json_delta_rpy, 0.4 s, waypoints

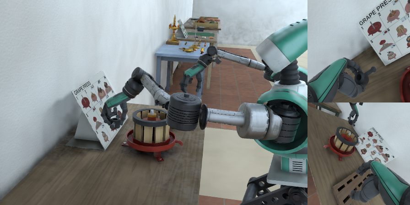R 528 -362 212, 0 0 -100, 69 72 0, 54, tips 15 12 125, 23 81 126, 7 82 126, -10 40 66, -21 39 59. L 671 153 187, 0 0 -100, -94 -34 0, 31, tips 15 -23 124, 25 -70 125, 6 -68 125, -10 -43 56, -22 -41 51. Base. Camera 16 1242 697, 39 -87 -32, -91 -42 4

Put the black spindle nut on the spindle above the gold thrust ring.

{"right": {"position": {"x": -0.3, "y": -0.1, "z": -0.1}, "thumb": {"thumb_x": 0.1, "thumb_y": -0.7, "thumb_z": 0.0}, "index": {"index_x": 0.0, "index_y": -0.2, "index_z": 0.0}, "middle": {"middle_x": 0.0, "middle_y": 0.1, "middle_z": 0.0}, "ring": {"ring_x": 0.0, "ring_y": -0.2, "ring_z": -0.7}, "little": {"little_x": 0.2, "little_y": -0.1, "little_z": 0.1}}, "left": {"position": {"x": -37.8, "y": -111.4, "z": 36.4}, "rotation": {"roll": 0.0, "pitch": 0.3, "yaw": 5.6}, "grip": 0.16, "thumb": {"thumb_x": 3.7, "thumb_y": -33.6, "thumb_z": -12.5}, "index": {"index_x": -4.0, "index_y": 20.0, "index_z": -6.0}, "middle": {"middle_x": 0.0, "middle_y": 15.0, "middle_z": -6.0}, "ring": {"ring_x": -0.5, "ring_y": 0.5, "ring_z": 0.6}, "little": {"little_x": 0.4, "little_y": 0.0, "little_z": 0.0}}, "base": {"forward": 0.0, "left": -0.1, "turn_left": 0.0}}
